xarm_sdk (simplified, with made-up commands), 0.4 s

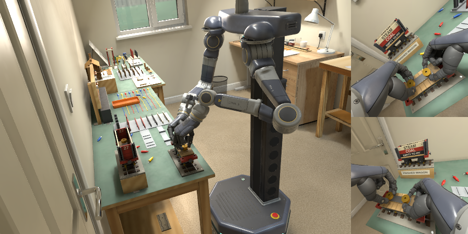R 427 143 81, 2 78 -63, 100 -1 2, 9, tips 19 30 123, 17 63 124, 7 43 72, -10 40 64, -21 39 58. L 426 210 97, 0 0 -100, -100 9 0, 17, tips 15 -31 124, 24 -63 125, 6 -64 125, -9 -40 64, -21 -39 58. Base. Camera 692 1175 719, -22 -87 -43, -95 29 -11
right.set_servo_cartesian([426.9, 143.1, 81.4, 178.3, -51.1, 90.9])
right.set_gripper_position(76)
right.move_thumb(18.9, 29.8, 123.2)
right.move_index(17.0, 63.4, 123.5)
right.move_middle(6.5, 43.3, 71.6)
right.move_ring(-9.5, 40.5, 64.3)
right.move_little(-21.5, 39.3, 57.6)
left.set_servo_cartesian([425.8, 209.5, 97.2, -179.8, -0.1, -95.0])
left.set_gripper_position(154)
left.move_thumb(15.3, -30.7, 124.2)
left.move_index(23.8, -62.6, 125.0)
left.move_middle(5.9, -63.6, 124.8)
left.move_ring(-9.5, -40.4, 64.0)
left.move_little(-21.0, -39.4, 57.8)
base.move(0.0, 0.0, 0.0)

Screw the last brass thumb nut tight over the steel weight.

right.set_servo_cartesian([426.3, 143.5, 68.7, 179.7, -49.8, 89.7])
right.set_gripper_position(127)
right.move_thumb(14.7, 26.3, 124.1)
right.move_index(15.0, 67.8, 124.7)
right.move_middle(6.5, 43.5, 71.5)
right.move_ring(-9.5, 40.5, 64.5)
right.move_little(-21.1, 39.3, 57.0)
left.set_servo_cartesian([426.1, 209.8, 95.7, -179.9, -0.1, -115.9])
left.set_gripper_position(15)
left.move_thumb(16.8, -44.6, 119.8)
left.move_index(22.9, -55.6, 122.9)
left.move_middle(5.9, -58.4, 122.5)
left.move_ring(-10.5, -40.4, 60.1)
left.move_little(-20.8, -39.4, 54.3)
base.move(-0.1, -0.2, 0.0)
